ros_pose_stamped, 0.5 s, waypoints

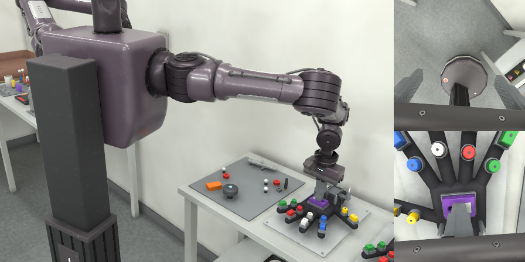R 384 -525 76, 0 0 -100, 28 96 0, 0. L 424 286 315, 0 0 -100, 39 -92 0, 110. Base. Camera -679 -684 747, 79 45 -41, 50 -87 1
right_pose: {position: {x: 0.3842, y: -0.5250, z: 0.0759}, orientation: {x: -0.140, y: -0.990, z: 0.001, w: 0.000}}
right_gripper: {position: 0.0000}
left_pose: {position: {x: 0.4238, y: 0.2860, z: 0.3147}, orientation: {x: 0.980, y: 0.198, z: -0.002, w: 0.002}}
left_gripper: {position: 0.1100}
base: {forward: 0.0000, left: 0.0000, turn_left: 0.000}

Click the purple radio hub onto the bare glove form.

right_pose: {position: {x: 0.3990, y: -0.5045, z: 0.1031}, orientation: {x: -0.201, y: -0.980, z: -0.001, w: -0.002}}
left_pose: {position: {x: 0.4241, y: 0.2859, z: 0.3147}, orientation: {x: 0.981, y: 0.193, z: -0.001, w: 0.002}}
base: {forward: -0.0002, left: -0.0001, turn_left: -0.001}
